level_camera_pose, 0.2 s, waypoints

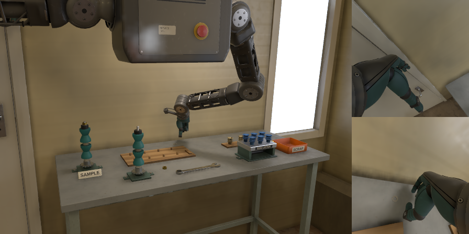R 32 463 1504, 1 100 0, 11 0 99, 19, tips 17 23 107, 17 70 107, 6 44 74, -10 40 66. L -611 -89 1172, 0 100 0, 41 0 -91, 96, tips 15 12 123, 21 -106 124, 4 -106 125, -13 -107 122. Base. Camera 509, 0 23 97, 100 -1 0
R508616626501600500511500599019t500500500i500500500m500500500r500500500 L347478543500600500541500409096t500500500i500500500m500500500r500500500 B500500500

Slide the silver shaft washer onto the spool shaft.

R506618626501600500499500600019r500500499
